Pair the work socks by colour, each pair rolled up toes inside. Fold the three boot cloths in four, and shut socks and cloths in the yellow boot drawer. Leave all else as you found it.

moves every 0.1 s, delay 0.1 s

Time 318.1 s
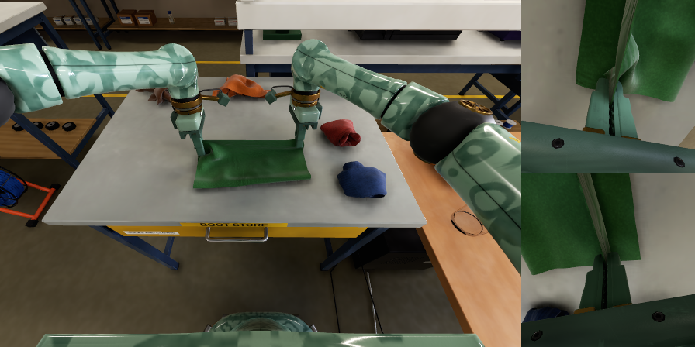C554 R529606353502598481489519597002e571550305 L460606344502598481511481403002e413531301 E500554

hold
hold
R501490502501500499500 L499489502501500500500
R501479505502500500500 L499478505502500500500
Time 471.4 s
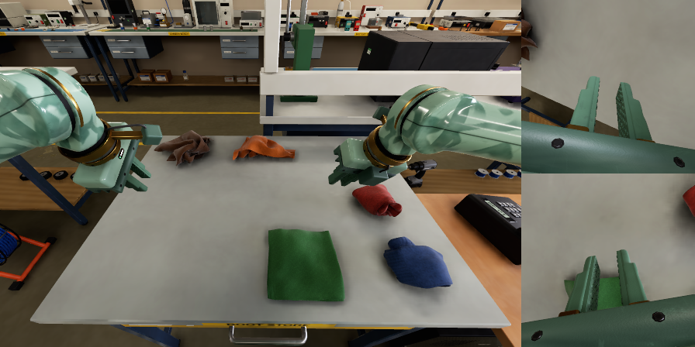C543 R545580332478590537598521505020e619536278 L439576324500594535500535406020e377546272 E500543

B503529500
B502513500
hold
hold
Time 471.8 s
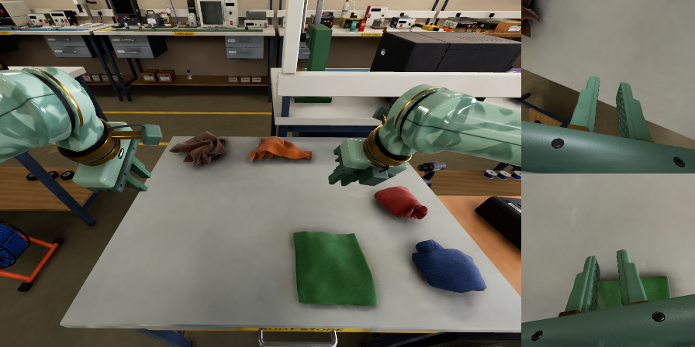C543 R545580332479590537598521505020e622536278 L439576324500594535500535406020e379547272 E500543

hold
hold
hold
hold
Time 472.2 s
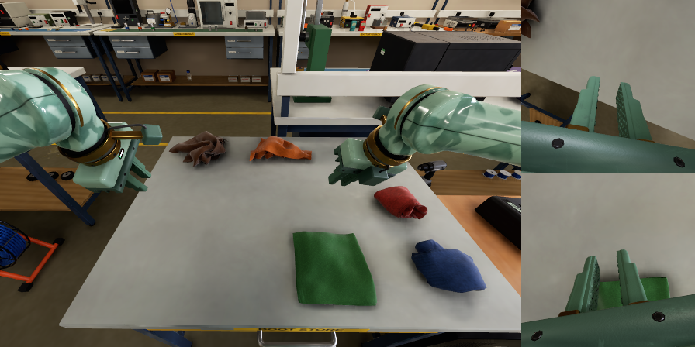C543 R545580332478590537598521505020e621536278 L439576324500594535500535406020e379546272 E500543

hold
hold
L509500506503501500520
L520500515506502499500
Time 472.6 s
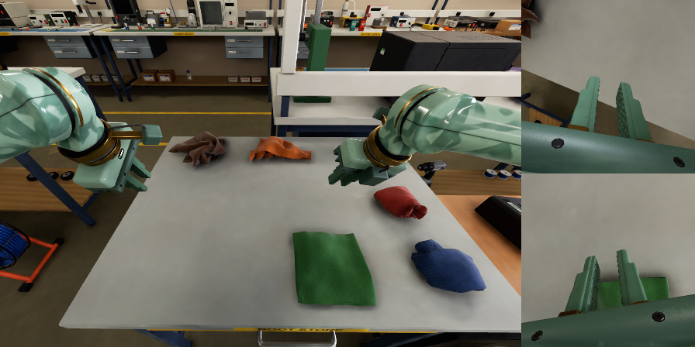C543 R545580332478590537598521505020e621536278 L439576324500594535500535406020e379546272 E500543

L529502523508503499500
L535503528510504499500
L538505530512504498500
L538505531513504498500
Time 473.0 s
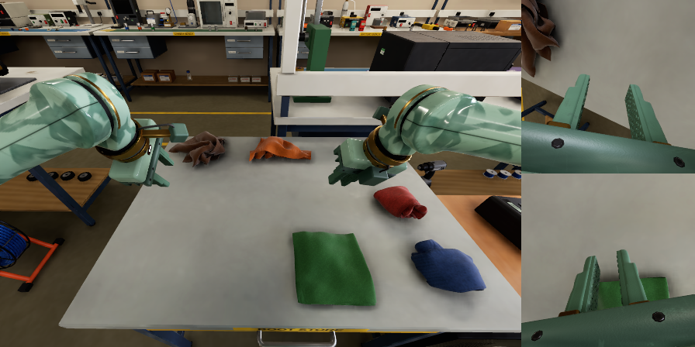C543 R545580332478590537598521505020e621536278 L451577333503589545496545411040e387551280 E500543

L537506531513505498500
L537508531512505498500
L536509532512504498500
L535510532512504499500
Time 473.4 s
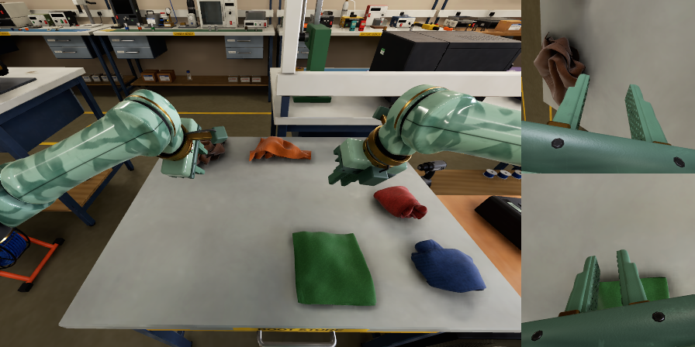C543 R545580332479590537598521505020e621536278 L469581349509579561492561421040e403562289 E500543

L534512531511504499500
L533514531510504498500
L532516531510504498500
L531518531510504499500
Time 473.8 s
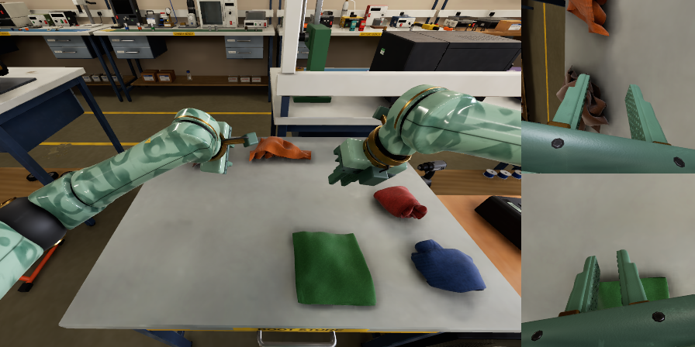C543 R545580332478590537598521505020e621536278 L482585361513570570489571431040e412567292 E500543

L530519531510503499500
L528520530510503499500
L522516523508503499500
L515511515505503499500
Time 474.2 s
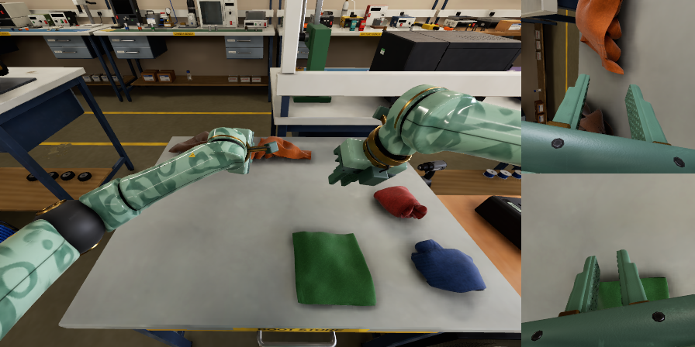C543 R545580332478590537598521505020e621536278 L494594375517560578487580441040e424572294 E500543

L507505507503501499500
L502501502
hold
hold
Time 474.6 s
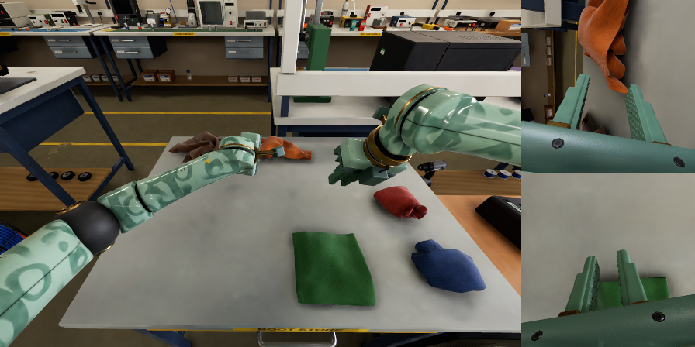C543 R545580332478590537598521505020e621536278 L499597379519556580487583445040e428573295 E500543

L500501502501500500488
L502503505501499500500
L503506508501497500500
L503507510501496499500
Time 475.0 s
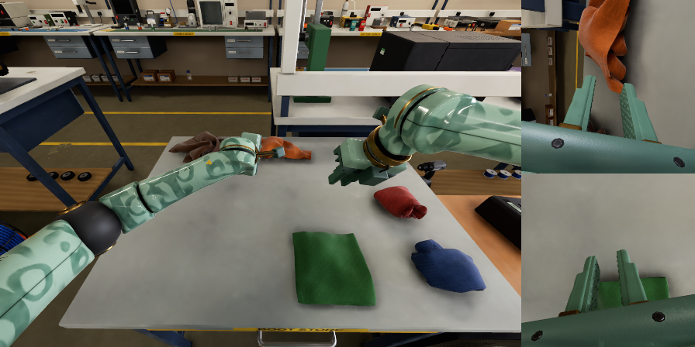C543 R545580332478590537598521505020e621536278 L499598381518555581487583446028e431573295 E500543

L503507511501497499500
L503507511502497500500
L503506511502496500500
L502506511501496500500
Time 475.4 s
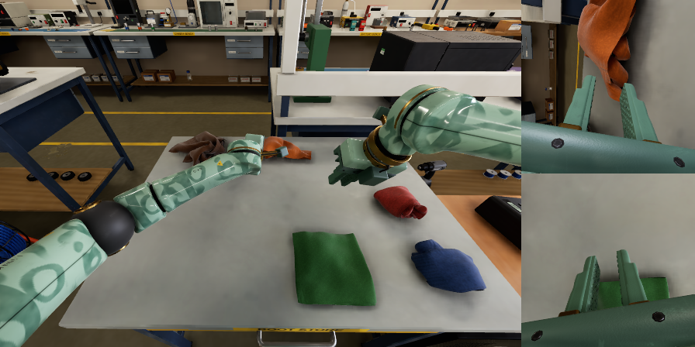C543 R545580332478590537598521505020e621536278 L501601385515554583490584447028e435573295 E500543

L502506511501498500500
L502507511
L501507512
L502506512
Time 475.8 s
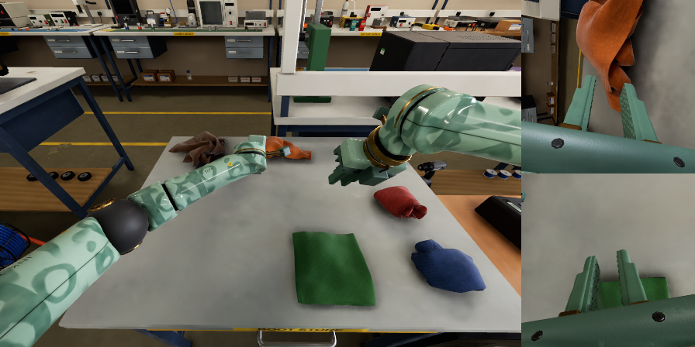C543 R545580332478590537598521505020e621536278 L502605391512553584492585448028e442572296 E500543

L502503512
L502501513
L501500513
L501499512
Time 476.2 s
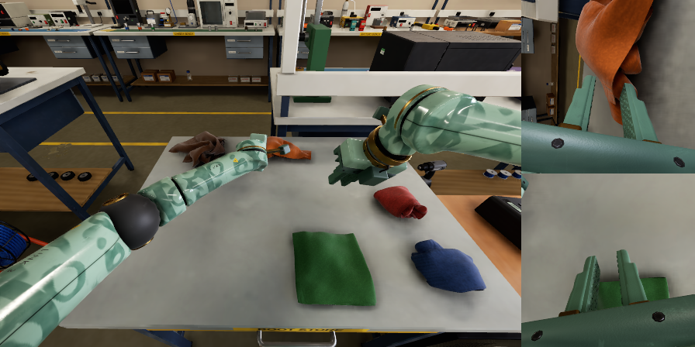C543 R545580332478590537598521505020e621536278 L502607397512553584492585448028e449569297 E500543

L501499510
L501499507
hold
L500499500
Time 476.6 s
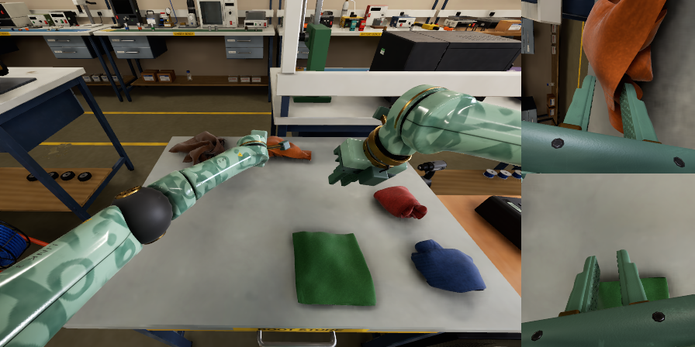C543 R545580332478590537598521505020e621536278 L503607401512553584492585448028e453567298 E500543

hold
hold
hold
L499497494500499500506
L497495488
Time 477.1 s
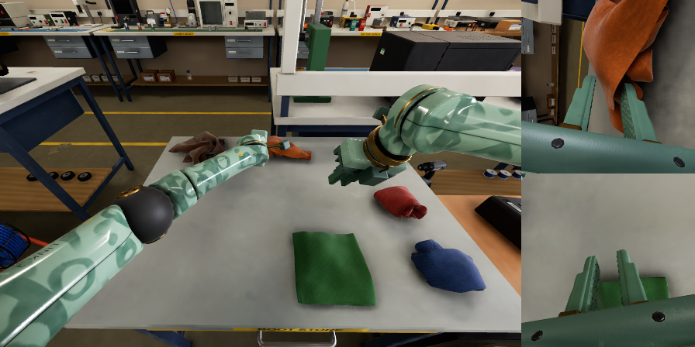C543 R545580332478590537598521505020e621536278 L503607401512553584492585448028e453567298 E500543

L495493483500501501500
L493491481500502502500
L493492485500505507500
L494494491501509511500
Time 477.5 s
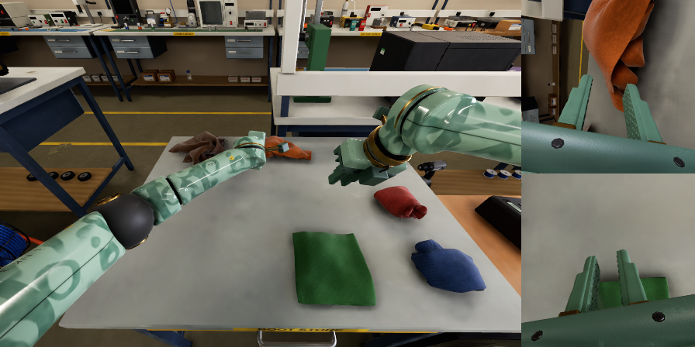C543 R545580332478590537598521505020e621536278 L500604394512553584489585448034e444570297 E500543

L495494494501510513500
L495495495500510513500e488489504
L495496496500510513500
L494495496500510513500
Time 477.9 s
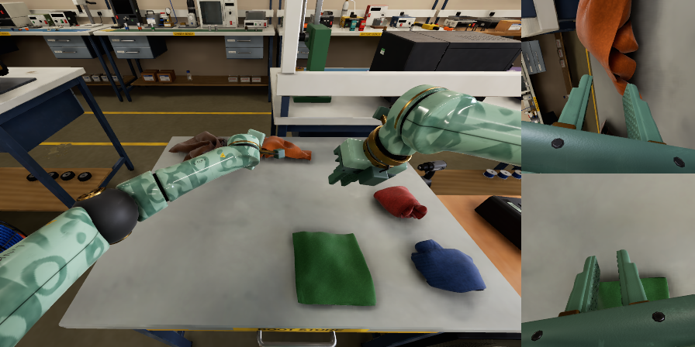C543 R545580332478590537598521505020e621536278 L498602391514555582463580453034e436567298 E500543

L495496496500510513500
L495496497501510513500
L495497498501511513500
L495497498500510513500
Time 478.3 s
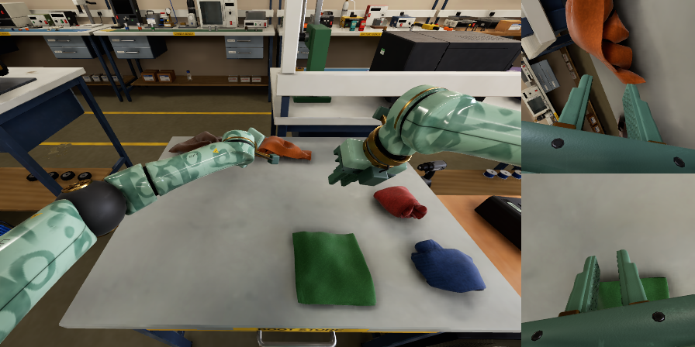C543 R545580332478590537598521505020e621536278 L496600390516557581443572460034e433564299 E500543

L495498498500510513500
L496498498500510513500
L497499498500510513500
L497499499501510513500
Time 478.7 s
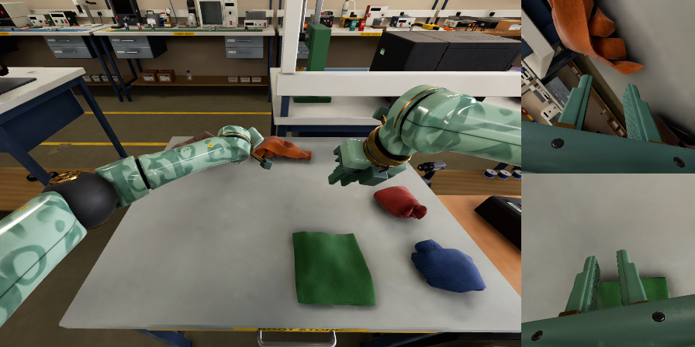C543 R545580332478590537598521505020e621536278 L494600389516561578423557472034e430560300 E500543

L497500500501510513500
L496501500500510513500
L497501501500510513500
L497502502500510513500
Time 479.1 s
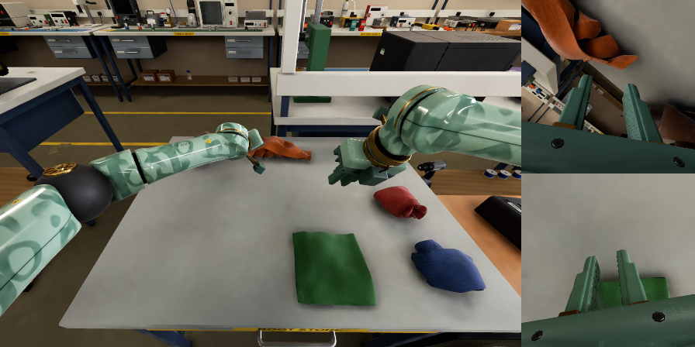C543 R545580332478590537598521505020e621536278 L492601390516563576409540485034e430557301 E500543

L497502503501510513500
L497503503501510513500
L497503504500510513500
L498504505500510513500
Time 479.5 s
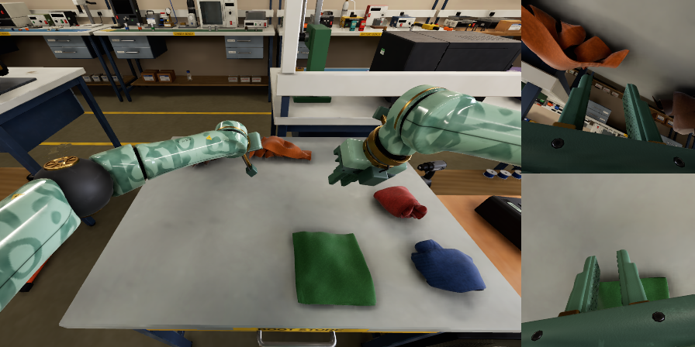C543 R545580332478590537598521505020e621536278 L491602391515565574403523498034e431555301 E500543

L498504505501510513500
L498505505501509513500
L499504504500507510500
L499502503500505507500
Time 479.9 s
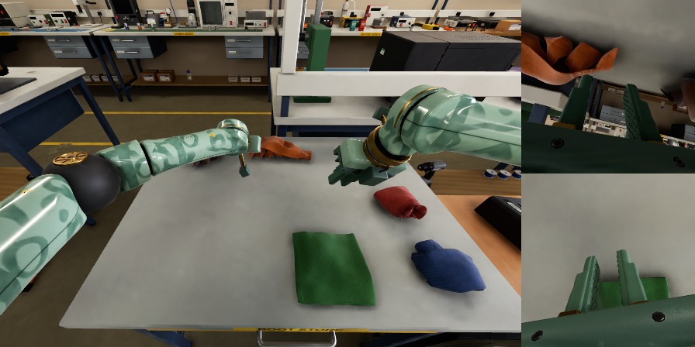C543 R545580332478590537598521505020e621536278 L491604394512567573401505513034e434553302 E500543

L499500501500503503500
hold
hold
hold
L500502501
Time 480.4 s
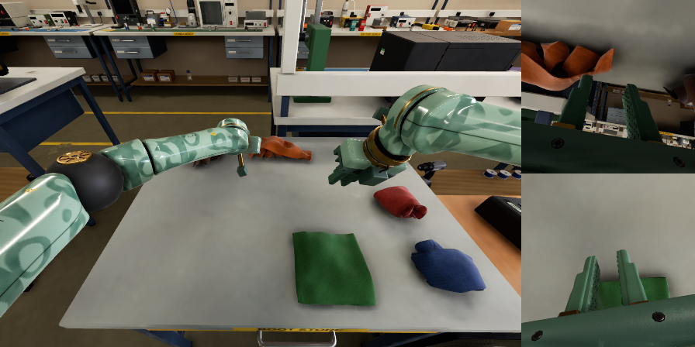C543 R545580332478590537598521505020e621536278 L490605394512568572401500517034e435553302 E500543

L500505502
L501508502
L501510503
L501511505
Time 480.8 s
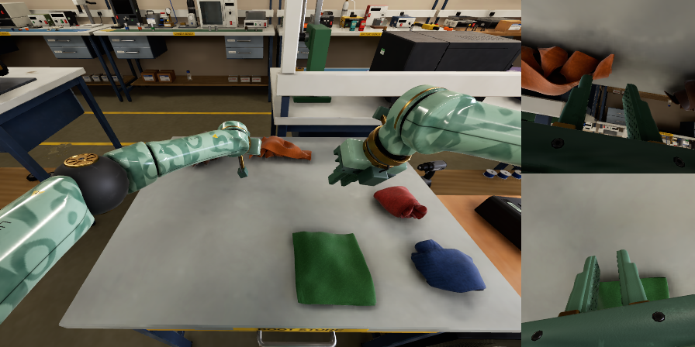C543 R545580332478590537598521505020e621536278 L490608396512568572401500516034e438555302 E500543

L501510506
L501509506
L502508506
L501506505
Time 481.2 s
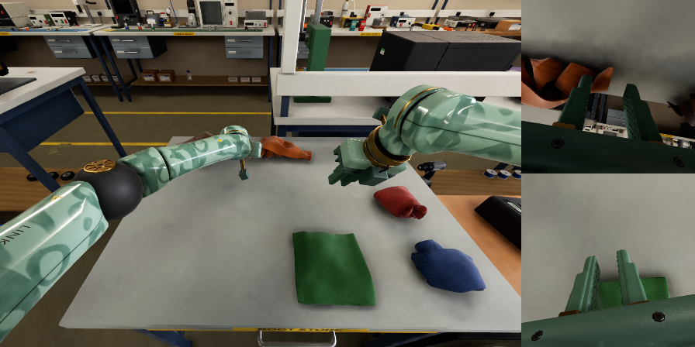C543 R545580332478590537598521505020e621536278 L491613399512568572401500516034e444557301 E500543

L501504504
hold
hold
hold
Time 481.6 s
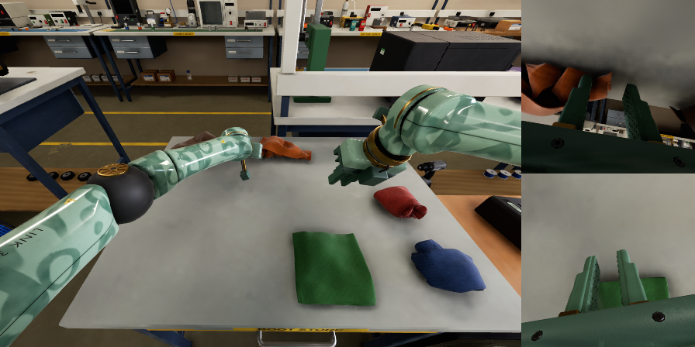C543 R545580332478590537598521505020e621536278 L491614400512568572401500517034e446558301 E500543

L499499500500500501466
hold
L500499499
hold
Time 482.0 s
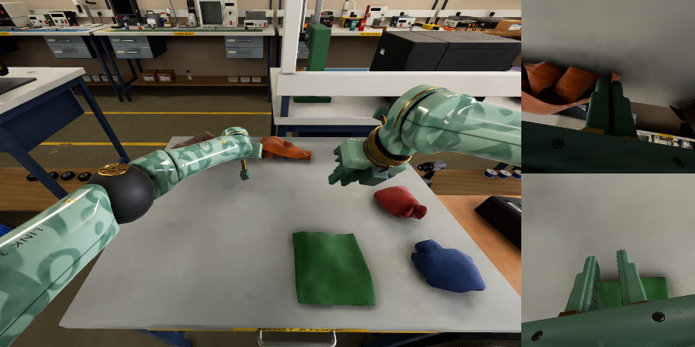C543 R545580332478590537598521505020e621536278 L491614400512568572401500517002e447558301 E500543

hold
hold
R499498499502497501530 L500491498
R498496499505494502500 L500480497
R498494499508491503500 L500469495
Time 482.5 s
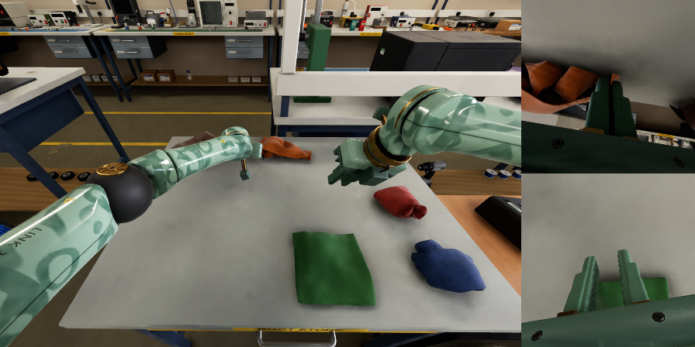C543 R545580332477590537597522507037e621536277 L491613399512568572401500516002e446557301 E500543

R498494499510488504500 L499464493e481478504
R497494499510487505500 L500461492
R497494499510488505500 L500462491
R497495498508490504500 L500462490498496498500
